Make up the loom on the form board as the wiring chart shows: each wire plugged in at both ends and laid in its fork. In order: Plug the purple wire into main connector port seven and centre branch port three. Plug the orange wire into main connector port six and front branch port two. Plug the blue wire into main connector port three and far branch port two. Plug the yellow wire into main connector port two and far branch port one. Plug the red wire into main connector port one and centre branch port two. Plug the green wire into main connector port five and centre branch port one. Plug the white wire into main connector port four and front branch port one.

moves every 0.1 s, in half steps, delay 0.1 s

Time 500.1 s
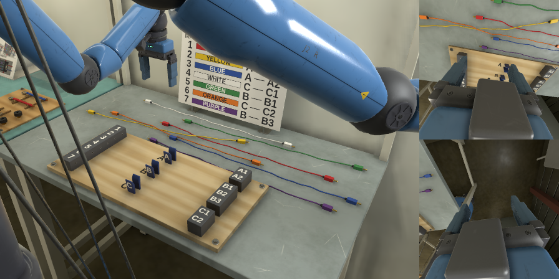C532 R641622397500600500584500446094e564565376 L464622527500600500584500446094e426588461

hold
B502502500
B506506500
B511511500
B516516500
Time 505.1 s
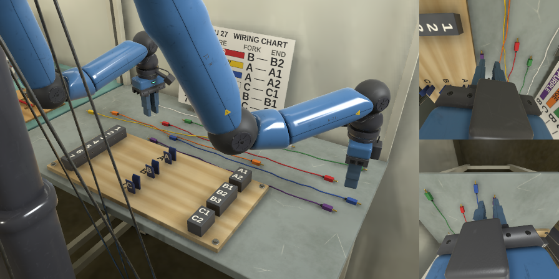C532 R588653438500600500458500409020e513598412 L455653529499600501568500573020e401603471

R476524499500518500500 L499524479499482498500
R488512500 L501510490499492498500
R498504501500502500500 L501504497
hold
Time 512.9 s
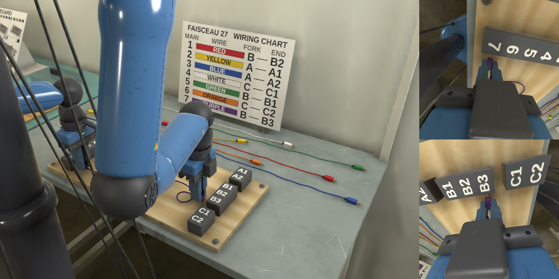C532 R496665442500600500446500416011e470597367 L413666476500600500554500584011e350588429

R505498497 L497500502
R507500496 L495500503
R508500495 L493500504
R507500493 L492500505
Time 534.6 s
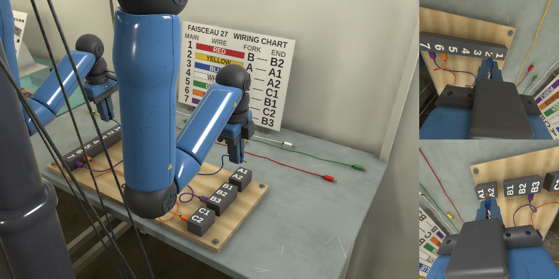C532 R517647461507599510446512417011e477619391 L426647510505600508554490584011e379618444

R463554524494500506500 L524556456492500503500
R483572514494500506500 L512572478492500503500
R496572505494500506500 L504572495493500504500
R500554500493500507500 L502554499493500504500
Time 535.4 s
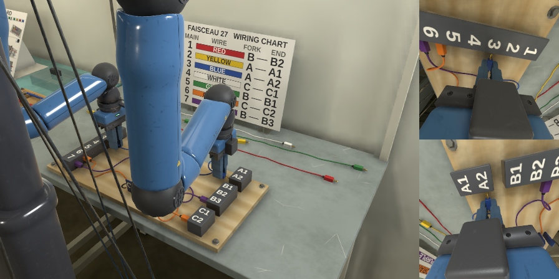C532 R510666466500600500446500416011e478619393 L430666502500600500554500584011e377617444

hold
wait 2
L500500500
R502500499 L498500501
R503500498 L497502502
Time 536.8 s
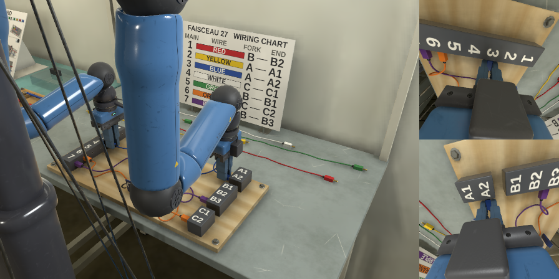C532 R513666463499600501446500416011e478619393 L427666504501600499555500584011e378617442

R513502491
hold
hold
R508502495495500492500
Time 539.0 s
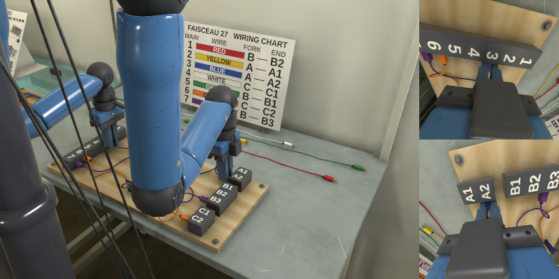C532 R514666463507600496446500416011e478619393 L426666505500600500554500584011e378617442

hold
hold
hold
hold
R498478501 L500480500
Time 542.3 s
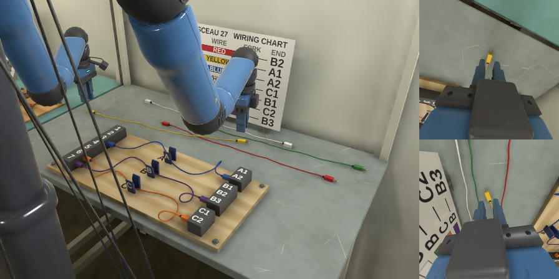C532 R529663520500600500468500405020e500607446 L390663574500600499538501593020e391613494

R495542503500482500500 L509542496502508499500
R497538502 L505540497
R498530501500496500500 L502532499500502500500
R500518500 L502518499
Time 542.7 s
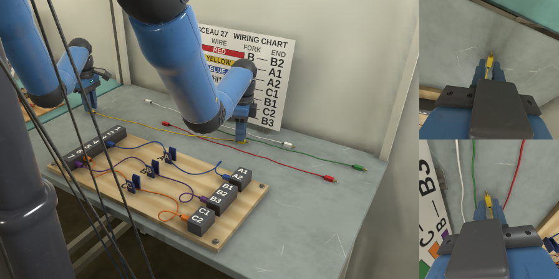C532 R528671521500600500477500403020e499606446 L392671573500600500542500591020e392614493

R500508500 L500506500
L500502500
hold
R499500498
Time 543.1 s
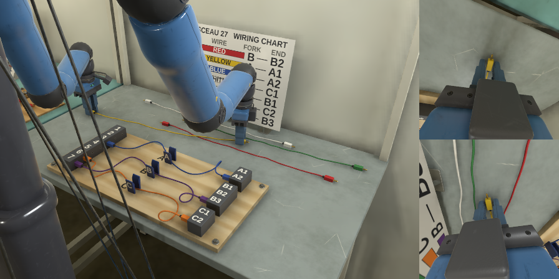C532 R528673521500600500478500403020e500606447 L392674573500600500542500591020e392614493

R499500498500500500480 L499500498500500500480
R500500500
hold
hold
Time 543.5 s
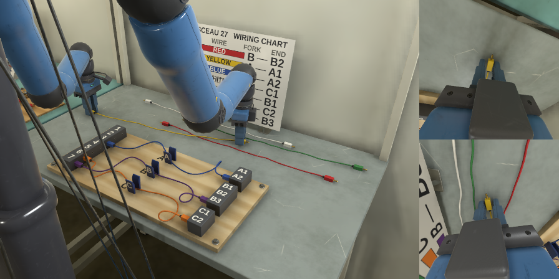C532 R528674521500600500478500403013e500606447 L392674573500600500542500591015e392614493

hold
hold
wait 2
R500480500503500501500 L500480500503500501500
R500458500 L500458500504500500500
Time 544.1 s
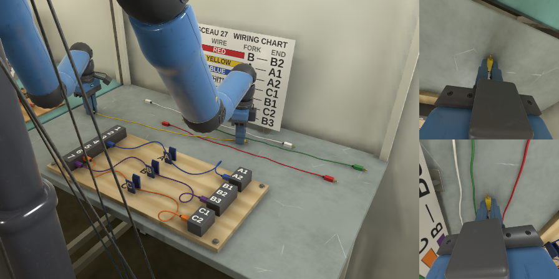C532 R528672521500600501478501403011e499606446 L392672573500600501542499591011e392614492

R501434497502500499500 L500434500504500500500
R500418496502500499500 L501416497
R501414490502502499500 L503412493503500501500
R502422477502504499500 L507422486504502500500
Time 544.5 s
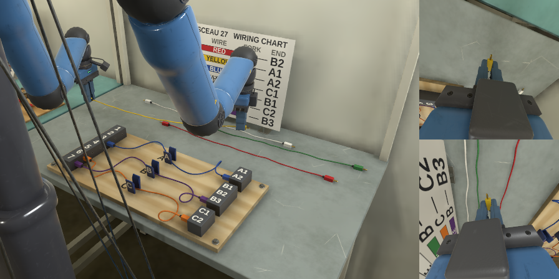C532 R528658520501600503477503403011e499607445 L392657573500600504542497591011e392614492

R505448452503506498500 L514448470503502498500
R507474426503510498500 L522474453503504498500
R509490406503514501500 L526490441504506500500
R510496396503514501500 L529496434504506500500
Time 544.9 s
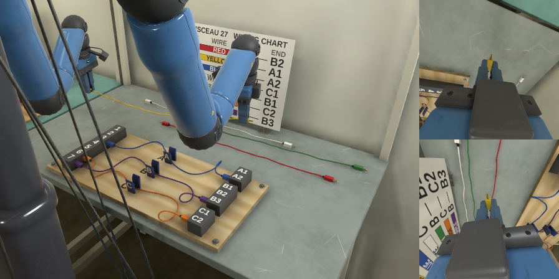C532 R529648508502600506471506404011e497611437 L396648565501600507544493589011e392616487

R510500396503514498500 L530498436504504500500
R508502398503514498500 L530500436503504498500
R508502398503514498500 L530502436502506499500
R510502396502516496500 L531502437502506499500
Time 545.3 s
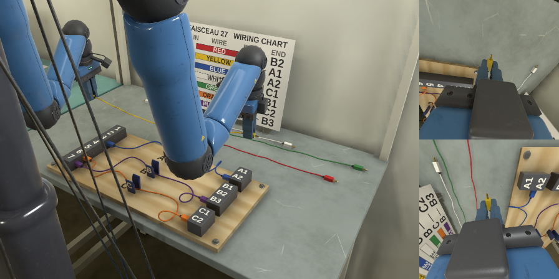C532 R532647483504599510460510409011e490619414 L403647549502599511548489587011e393620469

R510502396501516497500 L528500437501506497500
R509502399500514500500 L528500437499506498500
R509500406500512500500 L527500442499506498500
R506502417498512501500 L526500448499506498500
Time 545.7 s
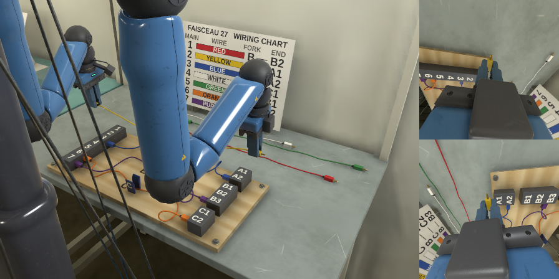C532 R533647463506599510451512413011e483620403 L409647537503599511552489585011e391620459

R502504440498510501500 L522502457
R495506463500506500500 L522506467497502499500
R481510493 L530512469496502498500
R466512522 L541512467
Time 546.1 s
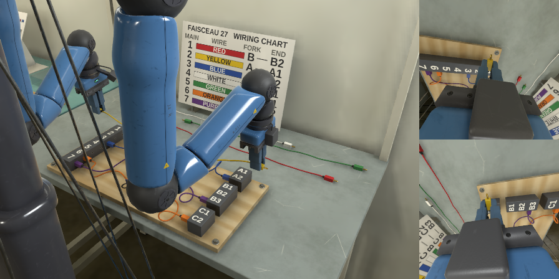C532 R532649452506599510446512417011e475619395 L415649526504599510554489584011e388619451

R451500546 L551500458
R443488560501500502500 L559488448501500497500
R443488567 L562488441498500497500
R445496566 L560498442
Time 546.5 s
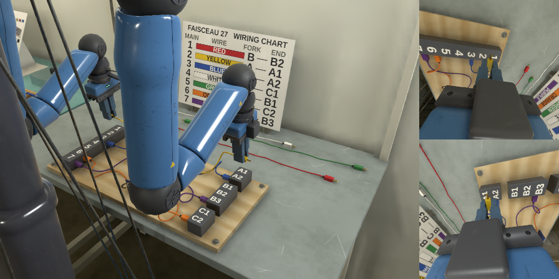C532 R521648464506599510446512417011e478620395 L428648515505599510554489584011e384619448

R456526550498500504500 L546528456496500500500
R473558532494500506500 L528558473494500502500
R486572516494500506500 L513570487492500503500
R496568505492500505500 L502568496492500505500
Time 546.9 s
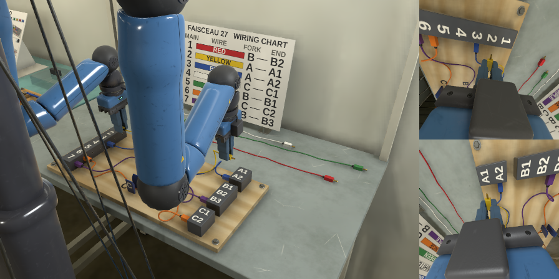C532 R514658472503600506446507416011e480620398 L435658509504600506554493584011e381619448

R500550500492500505500 L500552500492500505500
R500530500492500505500 L500532500493500504500
R502514499 L497514502495500503500
R505504497 L495504503
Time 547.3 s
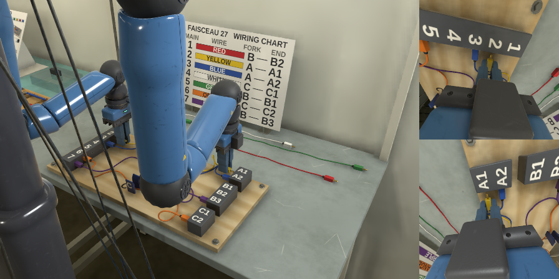C532 R514666472500600500446500416011e481620400 L435666509500600500554500584011e382619449

hold
R501500497
L500498500
hold
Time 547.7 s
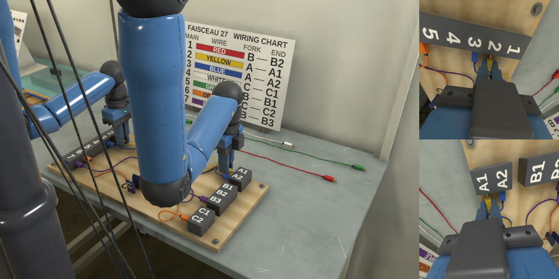C532 R514666471500600500446500416011e481620400 L434666509500600500554500584011e382619450

hold
R502500499 L498500501
R503498498 L497498502
R505498497 L495498503
R508500495 L492498505
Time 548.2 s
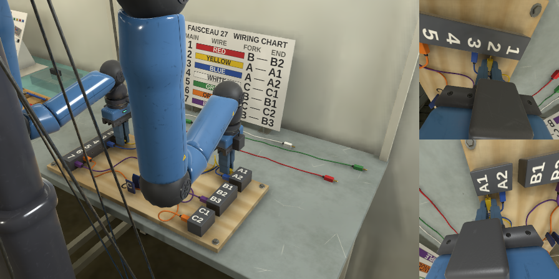C532 R515666471500600500446500416011e481620400 L434666510500600500554500584011e383619449

R510500494 L490500506
R508500495 L490500506
R510500494 L490500506
R512500492 L488500508
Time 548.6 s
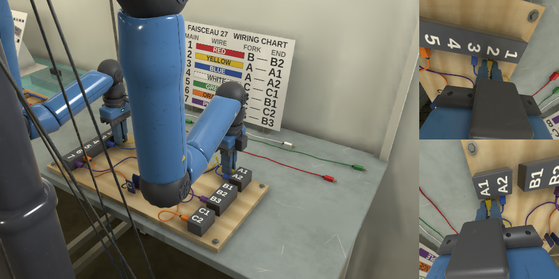C532 R516666470499600501446500416011e481620399 L432666511500600499554500584011e383619449

R512500492 L487500509
R513500491 L485500510
hold
R508500495
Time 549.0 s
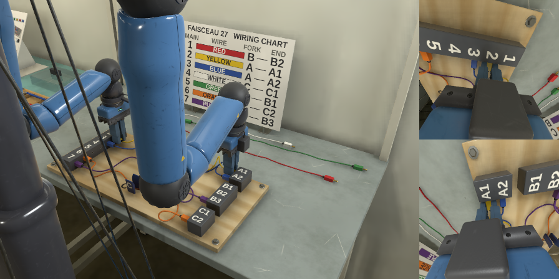C532 R518666469499600501446500416011e481620399 L431666512501600499554500584011e383619448

hold
hold
R503500498498500497510 L497500502502500503510
R500500500498500497509 L500500500502500503509
R498500501 L502500499
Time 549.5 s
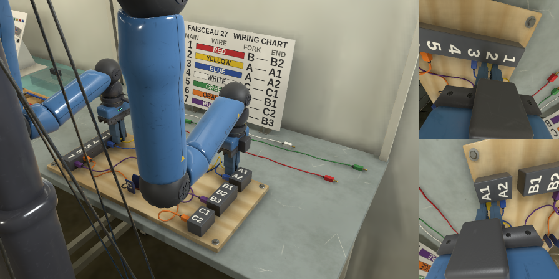C532 R518666469499600500446500416011e481620399 L431666512500600500554500584011e383619449

hold
hold
hold
hold
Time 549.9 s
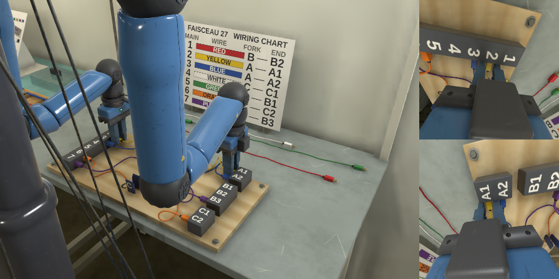C532 R518666469500600500446500416020e481620399 L431666511500600500554500584020e383619449

R500500500
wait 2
R500480500 L500480500502500499500
R502460499502500499500 L501460502
R514450500 L509450511501500497500
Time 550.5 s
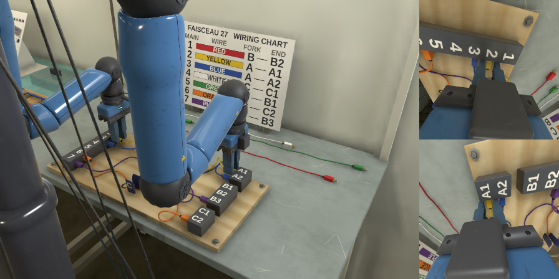C532 R518662469500600501446501416020e481620400 L431662512500600501554499584020e383619449

R532452501 L519452526
R558470501 L534470545500500500500
R577492501500500500500 L548490560
R594502502 L555500567
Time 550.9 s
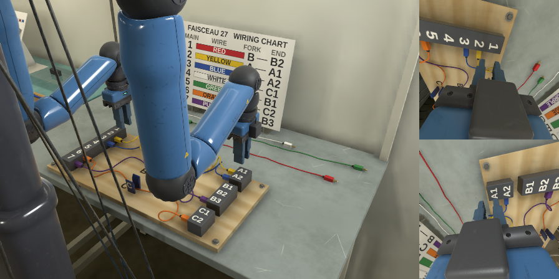C532 R529655469500600501446501416020e485620406 L438655521501600501554499584020e391620459

R601504502 L555504567
R603506501 L549506561
R604508500 L543506556
R604508500 L540508551
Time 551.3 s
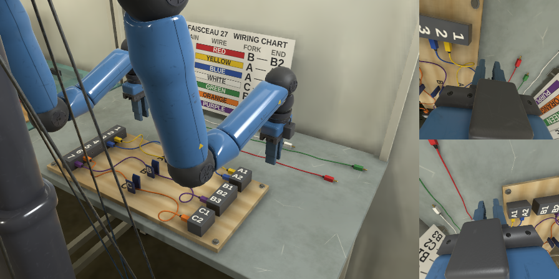C532 R549656470500600501446501416020e493619413 L448656533501600501554499584020e399619470

R603510501 L537510547
R603512501499500498500 L536510546500500500500
R600512500 L536510546
R591508501 L531508542
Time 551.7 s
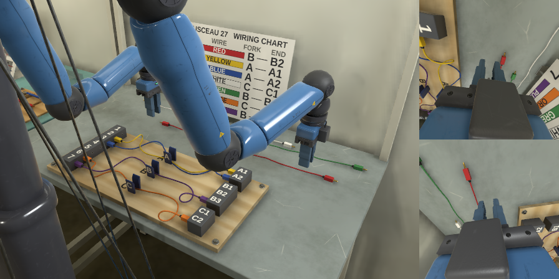C532 R572659469500600501446500416020e507614421 L456659544500600500554500584020e407616480

R575506499500500500500 L526506533
R554504499 L518504524500500500500
R532502501499500498500 L511502514
R514500500 L504500507
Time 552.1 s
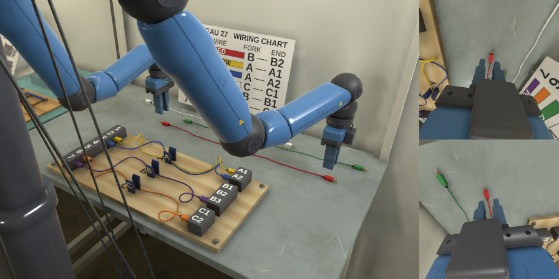C532 R588661469499600500446500416020e521608426 L462660551500600500554500584020e413613488

hold
hold
hold
R498516504500502500500 L505516497500496500500
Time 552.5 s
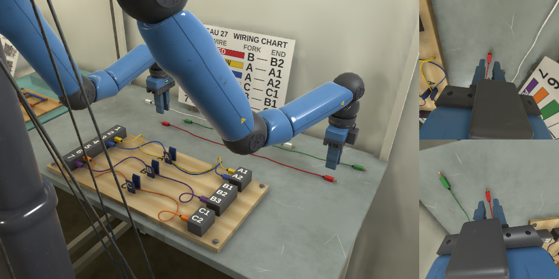C532 R588660469500600500446500416020e521607426 L462660551500600500554500584020e413613488

R496532505 L509532496500494500500
R496542505500502500500 L509544496500492500500
R496546505 L509546496500492500500
R498538504 L505538497
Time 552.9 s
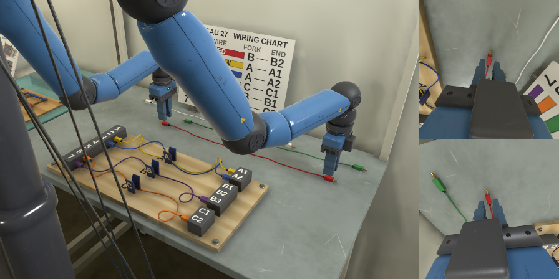C532 R588668470500600500445500417020e521608427 L464668550500600500550500587020e414613488

R498526501 L502526499
R500514500 L500516500
R500508500 L500508500
hold
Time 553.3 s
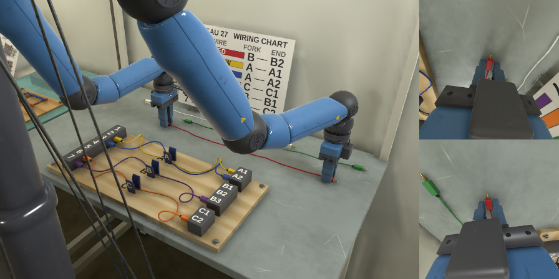C532 R587673471500600500445500417020e521607427 L464673550500600500549500587020e414613488

hold
R499500498500500500480 L499498498500500500480
hold
L500500500
R500498500
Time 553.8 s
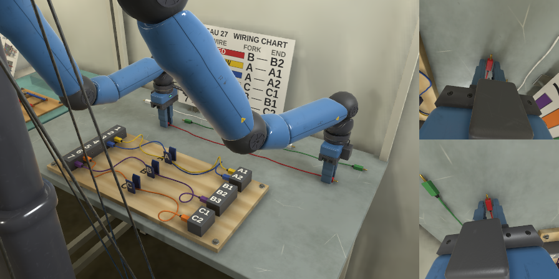C532 R587674471500600500445500417020e521607427 L464673550500600500549500587020e414613488

hold
hold
hold
hold
R500478500501500497500 L499478498503500501500
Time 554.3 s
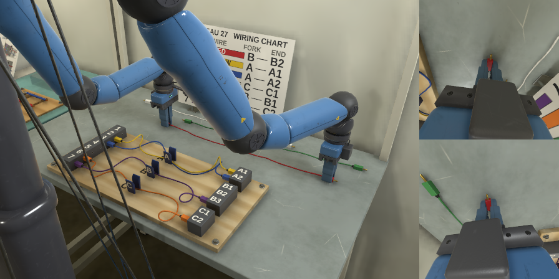C532 R587674471500600500445500417011e521607427 L464674550500600500549500587011e414613488

R497456499502500496500 L497454499504500500500
R491434497502500496500 L492434495506500498500
R481420489502500496500 L481422489506500498500
R457430473502500496500 L456432471504500500500
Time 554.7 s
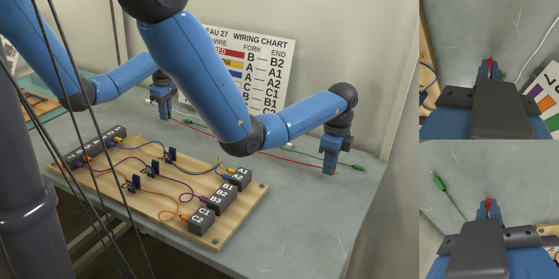C532 R586662470503600502445503417011e517610425 L463662550501600504549496587011e412614485

R434450459501500494500 L434448459506502501500
R417464451501500494500 L418462450506502501500
R409470447501500497500 L411470443506502501500
R407476443501500497500 L408476442506502501500
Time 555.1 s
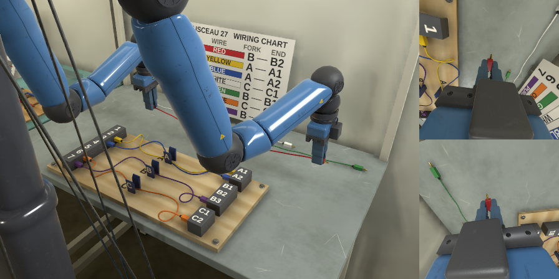C532 R571651461507600504445507417011e501617415 L449651541502600509550492586011e401619472

R408482442500500496500 L407482443506502501500
R407488443500500496500 L407490443
R407494443 L408494442500502504500
R405498444498500501500 L407498441500502507500
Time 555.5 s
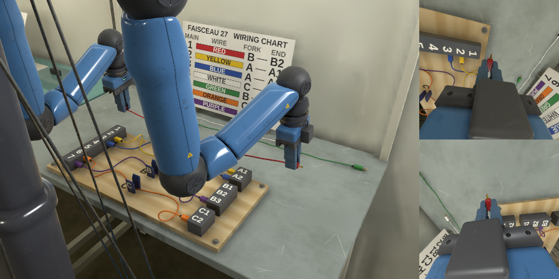C532 R551648449511599504446510417011e482620402 L428648528502599512552489585011e389620455

R407500443497500502500 L406500442497502507500
R413500446495500503500 L413500446497502507500
R423502454495500503500 L427502452497502507500
R439504468495500503500 L446504461497502507500
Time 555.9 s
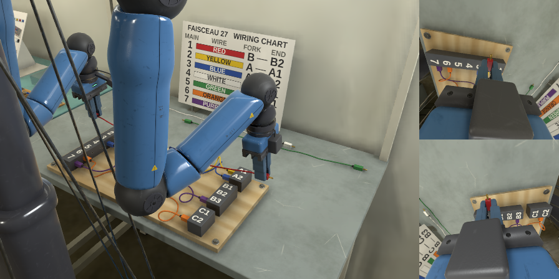C532 R531647437510599502446507416011e466617388 L409647516498599511553492584011e384617438

R450508485 L472506471
R454512506498500504500 L510512479
R453514523500500504500 L544516486499500498500
R449508532502500506500 L569510501500500496500
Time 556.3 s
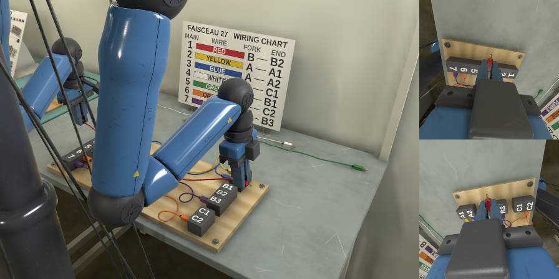C532 R521649435509600500445504416011e462615381 L405649510496599510554494584011e381615433

R446500537503500505500 L588500515500500493500
R440496541 L598494520499500491500
R439498539502498503500 L599498522
R446516535502498506500 L589516521495502496500
